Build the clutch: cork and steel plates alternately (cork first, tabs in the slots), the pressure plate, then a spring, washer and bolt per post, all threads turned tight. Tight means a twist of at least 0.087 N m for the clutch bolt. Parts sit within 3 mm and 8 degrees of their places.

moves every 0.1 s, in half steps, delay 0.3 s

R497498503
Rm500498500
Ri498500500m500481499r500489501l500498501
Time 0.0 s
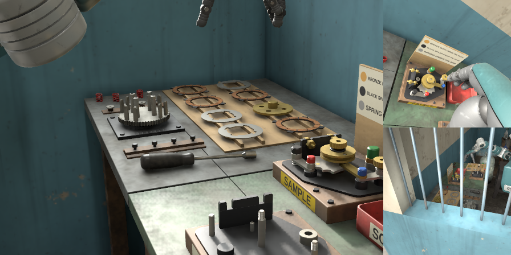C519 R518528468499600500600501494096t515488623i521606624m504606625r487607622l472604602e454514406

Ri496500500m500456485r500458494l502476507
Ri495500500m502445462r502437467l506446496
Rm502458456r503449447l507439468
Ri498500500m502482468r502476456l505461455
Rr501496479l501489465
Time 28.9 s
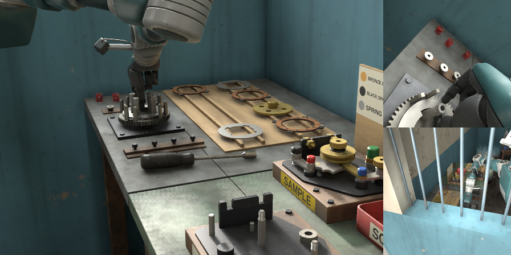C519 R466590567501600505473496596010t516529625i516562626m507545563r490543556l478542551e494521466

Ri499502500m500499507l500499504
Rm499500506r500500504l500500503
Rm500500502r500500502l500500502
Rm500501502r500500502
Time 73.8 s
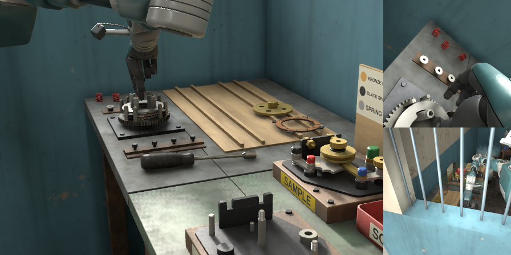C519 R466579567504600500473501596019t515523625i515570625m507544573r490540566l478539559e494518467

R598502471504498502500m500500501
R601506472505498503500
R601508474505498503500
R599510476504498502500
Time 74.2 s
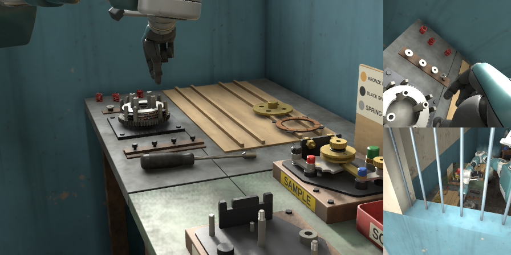C519 R482573563503600502473499596018t515524625i515570625m506543574r490540566l478539559e490513459

R598510474504498502500
R598510471504500502500
R598510471505500503500
R598510474505498503500
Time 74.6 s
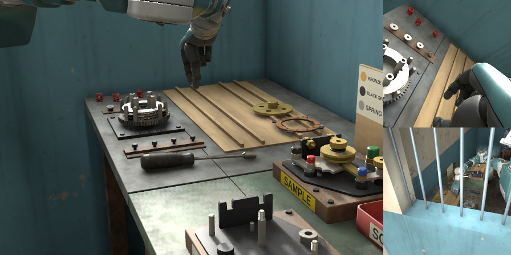C519 R504575557500600506472494596018t515524625i515570625m506544574r490540566l478539559e488514456

R598510474504498502500e518506526
R599510473504498502500
R599508473
R596512473503500500500
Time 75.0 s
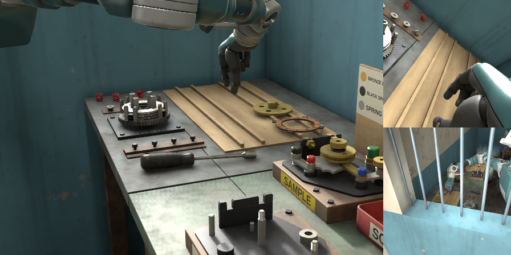C519 R525578551497599510471490595018t515523625i515570625m506544574r490540566l478539559e490516460

R593516475503500500500
R582520478503500500500
R556526485
R527528492
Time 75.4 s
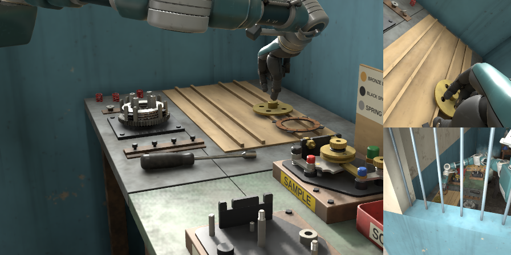C519 R547580545496599513471486595018t515523625i515570625m506544574r490540566l478539559e496519469

R509518498
hold
hold
hold
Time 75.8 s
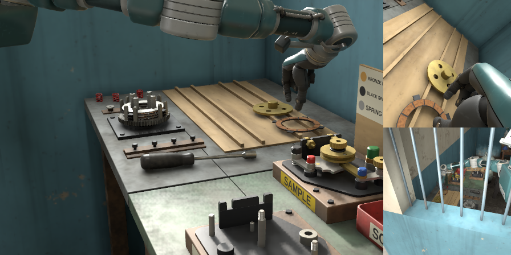C519 R555586543496599514471486595018t515524625i515570625m506544574r490540566l478539559e498523476

R494512514t500504500i500496500e506500513
R490528528t500506499m500500499r500500499
R488538529t500503500i500499500m500500501r499500500
R490542519t500503500i500498500m500500501r499500500
R492532509t500508498i501492498m500500499r500500499l501501499
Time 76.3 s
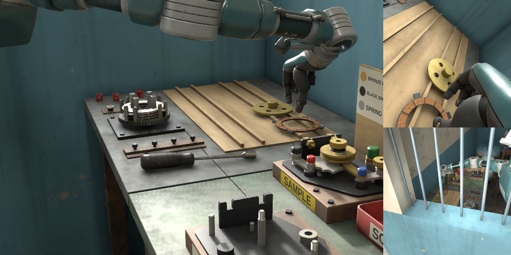C519 R555588545496599514471486595016t515525625i515568625m506544574r490540566l478539559e499523478

R496518504t500502500i500498500m500500499r501500500l501500500
R497506500t499498500
Rm500500501l500500501
Rt500497500
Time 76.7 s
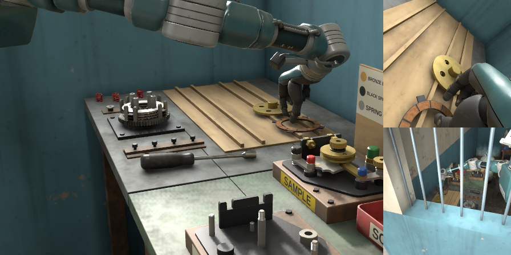C519 R554596548496599513471486595006t515532624i516563624m506543574r490540565l479539559e499527481

hold
Rt500502500i499498500
Rt500504500i500496500
Ri500496500
Rt500504500i500495500
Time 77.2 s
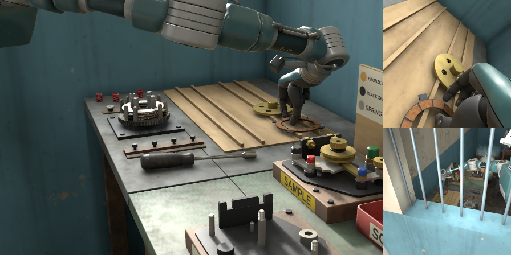C519 R554596548496599514471486595011t515529624i515565625m506543574r490540566l479539560e499527481

Rt500503500i500495500
Rt500503500i501495500
Rt500503500i500498500
Rt500502499i500496498
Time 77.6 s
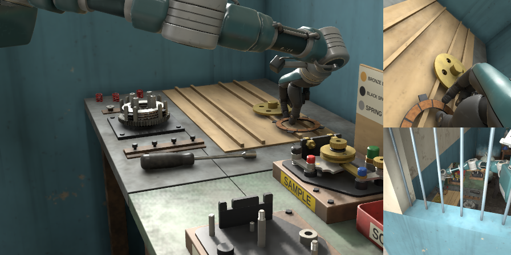C519 R554596548496599514471486595003t515533624i516560626m506543574r490540566l479539560e499527481

Rt501507498i502491497m500500497r500500498l500500498
Rt501511496i502487495r500500497
Rt501512496m500500497l501500497
Rt501512496m500500497r500500497
Ri502489496m500500497r500500497l501501497
Rm500500497
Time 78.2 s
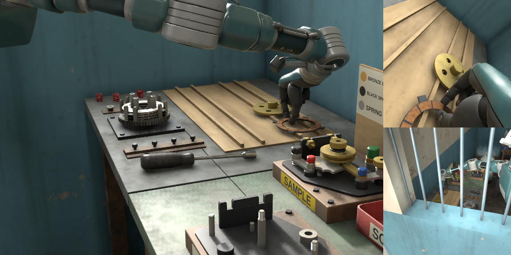C519 R554596548496599513471486595001t515535624i516557625m506544571r490540563l479539557e499527481

Rm500500497r500500497l500500498
Rm500500497l500500498
R497488500m500500497r499501497l500500498
R496476501
R487456504m500500497l500501498
R473442506
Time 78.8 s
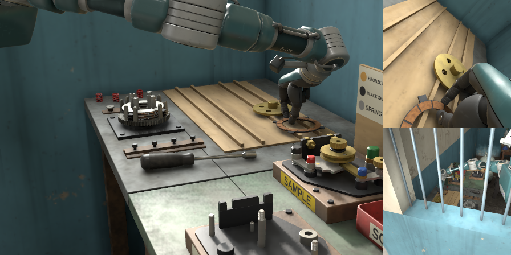C519 R554596548496599513471486595001t515535624i516557625m506544567r491540559l479540553e499527480

R443448511t502512496m500501498r500501499
R414464518e480470445
R398472521e475476445
R400472523r500501499l500501499e474480450
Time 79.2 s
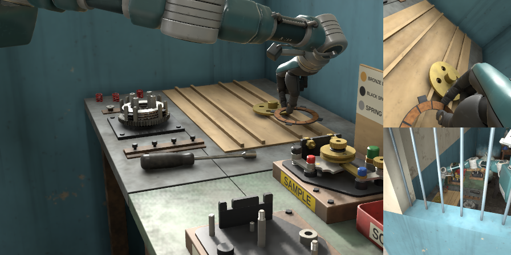C519 R550587549496599514471486595001t515535624i516557625m507544564r490541557l478541552e497522473

R400474523
R400474523
R398472521
R398474521
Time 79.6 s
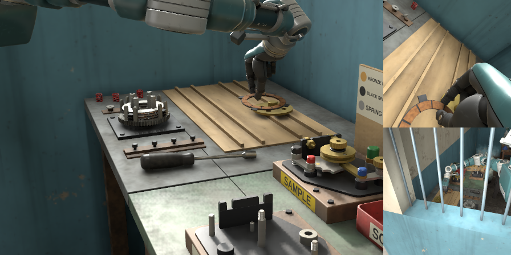C519 R529581554497599513471486595002t516535624i516557625m507545563r490542556l478542551e492517462

R400474523501500501500
R400476523
R398482521
R398486521
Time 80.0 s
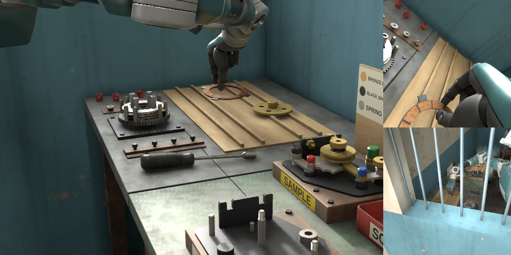C519 R508575558497599513471486595002t516535624i516557625m507545563r490542556l478542550e488515456

R397490523e501494501
R397494523e507492507
R401500522
R411506521
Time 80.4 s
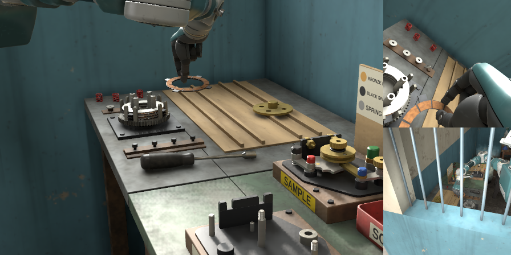C519 R487572563496599514471486595002t516535624i516557625m507545563r490542556l478542550e487514455

R437516514
R466524507
R484518503
hold
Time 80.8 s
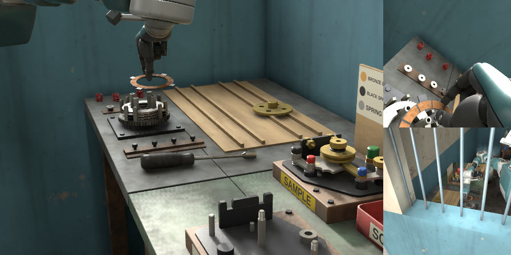C519 R468572567496599514471486595002t516535624i516557625m507545563r490542556l478542550e490515459

hold
hold
hold
hold
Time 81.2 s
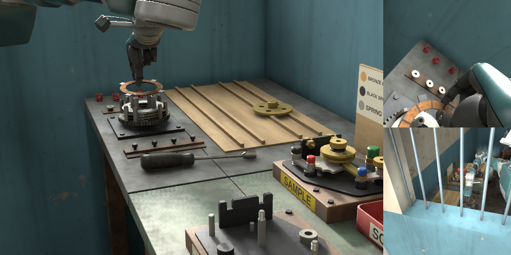C519 R465575568496599514471486595002t516535624i516557625m507545563r490542556l478542550e491516460

R499502501
hold
hold
hold
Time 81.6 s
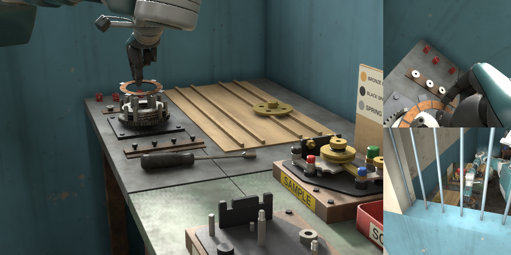C519 R465575568496599514471486595002t516535624i516557625m507545563r490542556l478542550e491516460

R497508500
R497518500499498499500
R497522500497498497500
R497522503496498496500
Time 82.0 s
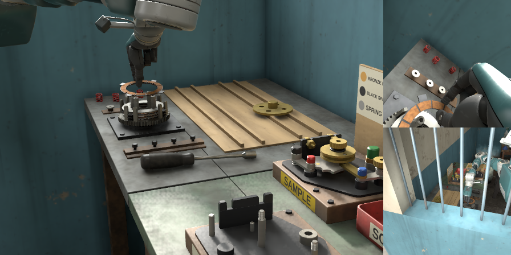C519 R465576568496599514471486595002t516535624i516557625m507545563r490542556l478542550e491516460

R497522503
R497522503497500497500
R497520500
R497518500
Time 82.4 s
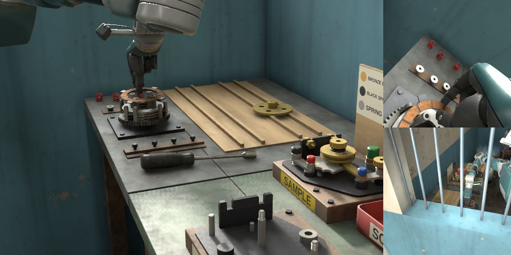C519 R465581568498599512469488594002t516535624i516557625m507545563r490542556l478542550e492518462

R496512501
hold
hold
hold
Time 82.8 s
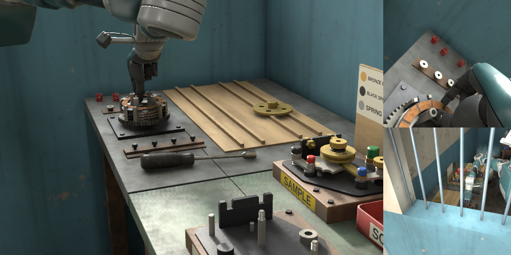C519 R465585568498599511469489595002t516535624i516557625m507545563r490542556l478542550e492520463

Rt501506498i501495498
Rt499500500i500499500
Rt500499500i500501500
Rt500499500i500502500
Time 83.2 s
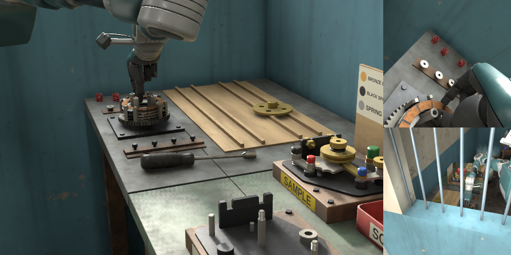C519 R465585568498599511469489595002t516534624i516557625m507545563r490542556l478542550e492520463

Rt501498500i500502500
Rt500498500i499503500
R499500501t500492500i499509500m500498503r500500503l500499503
Rt499492500i499510500m500497505r500499504
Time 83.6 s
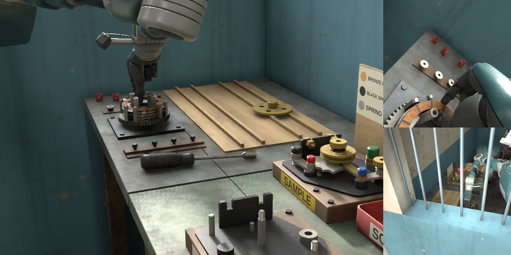C519 R465585568498599511469489595005t516532624i516559625m507545563r490542556l478542550e492520463

Rm500499507r500498507l501498506
Rt500497500i500504500l500499503
Rm500501506r500500504l501498503
Rm500500502r500500502l501499503
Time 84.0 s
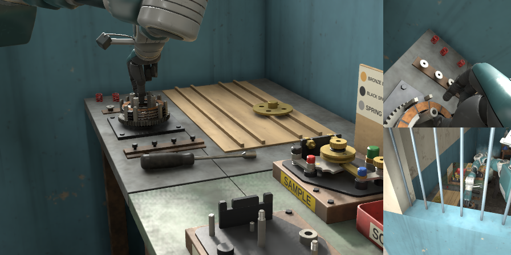C519 R465585568498599511470489595016t515524624i515569625m507542568r490541560l478541554e492520463

Rm500500502r500500502
Rm500501502r500500502
R497488500l500500501
R497470500r500500501
R506450500l500500501
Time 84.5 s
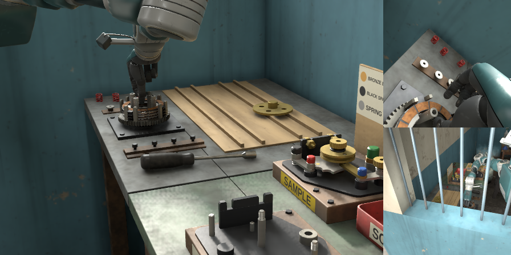C519 R465585568498599511469489595019t515523624i515571625m507543572r490540565l479539558e492520463

R521438503
R548450503
R576478504499500501500
R595498504e501488499
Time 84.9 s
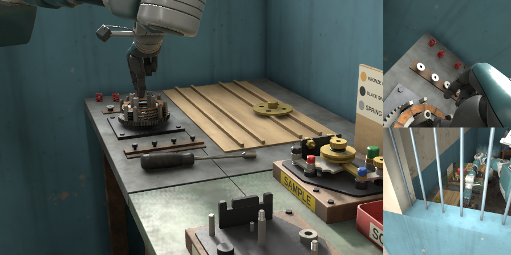C519 R467578568499599511469489595019t515523624i515571625m507544574r490540566l479539559e491516461

R600504504497500500500
R600504504
R599506503
R599508503499502499500
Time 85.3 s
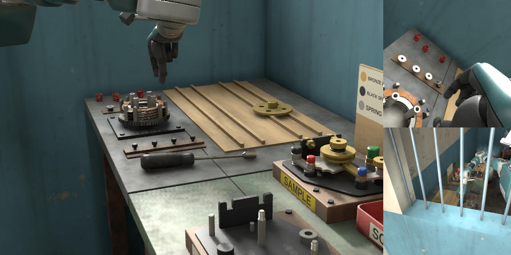C519 R484573568498599510470489595019t515523624i515571625m507544574r490540566l479539560e492513462

R599508503497502500500
R600508504
R599508505499500499500e520506541
R598508504497500497500e522502545
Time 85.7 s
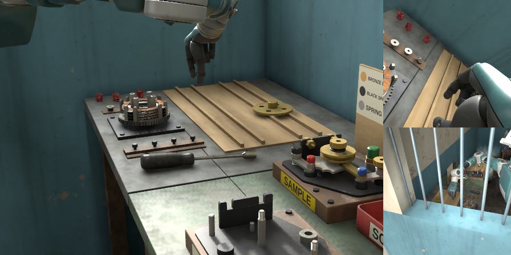C519 R506575568498600509470491595019t515523624i515571625m507544574r490540566l479539560e495515466

R600506504
R596510502
R591516502497502500500
R569522502
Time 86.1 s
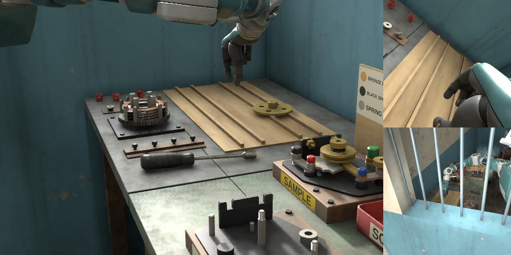C519 R528577569498600508470492595019t515523624i515571625m507544574r490540566l479539560e499517476

R540528502
R516524499
R504510499
hold
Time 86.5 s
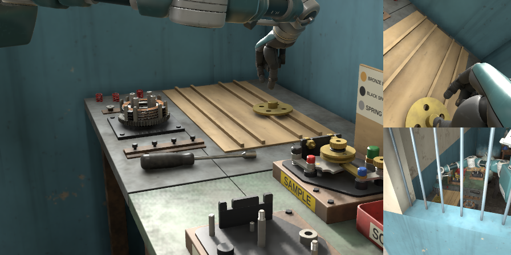C519 R546581570497600507471493595019t515523624i515571625m507544574r490540566l479539560e502521487

hold
hold
hold
hold
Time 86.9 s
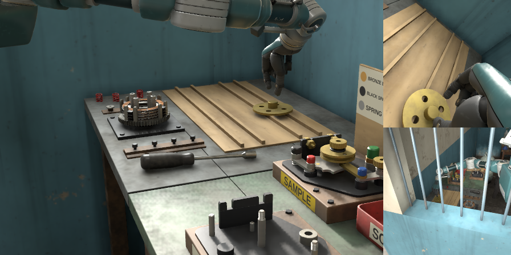C519 R547584569498600506471493595019t515523624i515571625m507544574r490540566l479539560e502522487

R496498501
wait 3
R497512500
R497528500
R499536501e501514513
R499530501e501514513
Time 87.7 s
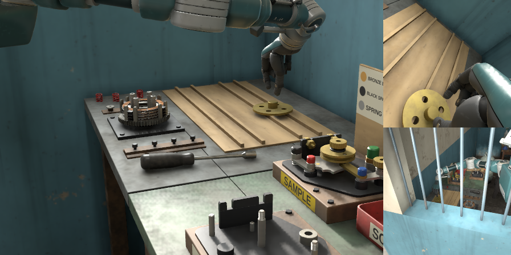C519 R547585569498600506471493595019t515523624i515571625m507544574r490540566l479539560e502522487

R497522500e500512508
R496516501e500506506
R497508500
hold
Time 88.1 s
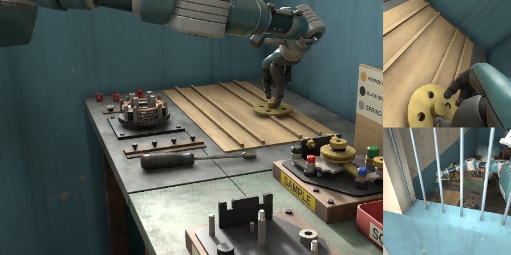C519 R547591570498600506471493595019t515523624i515571625m507544574r490540566l479539560e502525489

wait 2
Rt500504500i500496500
hold
Rt500504500i500496500
Rt500504500i500496500
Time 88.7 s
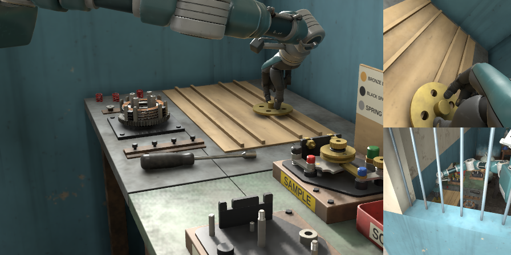C519 R547593569498600506471493595019t515523624i515571625m507544574r490540566l479539560e502525489

Ri500496500
Rt500503500i500496500
Ri500497499
Rt501511497i502489497m500500498r500500498l500501498
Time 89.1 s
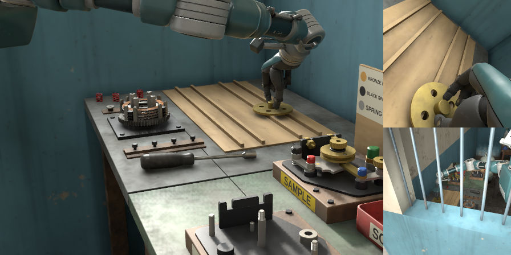C519 R547593569498600506471493595012t515528624i516566625m507544574r490540566l479539560e502525489

Rt502519493i503481493m500500497r500500497l501500497
Rt502522492i503479492m500500497l501500497
Ri503478492m500500497r500500497l501500497
Ri503479492m500500497r500500497
Rm500500497l500500498
Rm500500497r500500497l500500498
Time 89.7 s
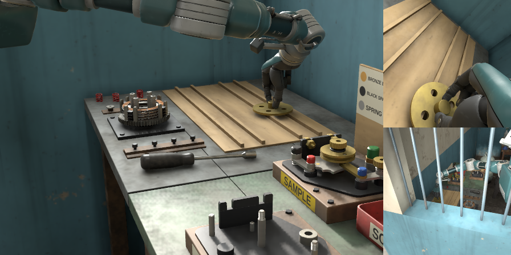C519 R547593569498600506471493595008t516530624i515563625m507544571r490540563l479539557e502525489

hold
R497490503m500500497r500501497l500501498
R496480501
R486464499m500500497r499501498l500501498
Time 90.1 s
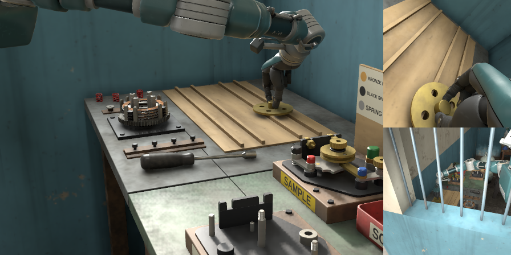C519 R547593569498600506471493595008t516530624i515563625m507544567r490540559l479539554e502525489

R465450494
R437446489m500501498r500501498l500501499
R410456487
R395466484e475476431
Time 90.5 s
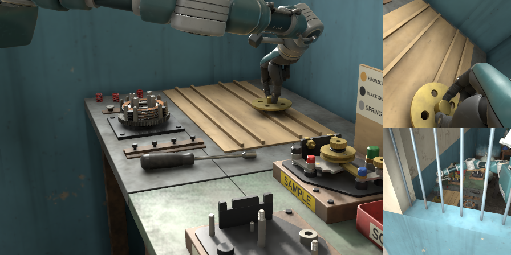C519 R544587569498600506471493595008t515530624i515563625m507544564r490541557l479541552e502522485

R390470483e472476433
R389472484e472482442
R389472484501498501500e472486447
R389472484e472484450
